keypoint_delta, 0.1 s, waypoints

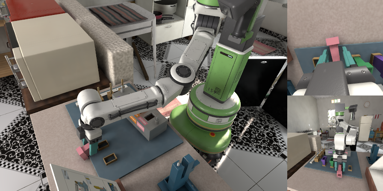R -195 679 457, -13 99 -10, -61 0 79, 48. Base. Camera 724, 2 66 75, 100 -3 0

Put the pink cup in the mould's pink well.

R498508500497500504503500496 B500500500
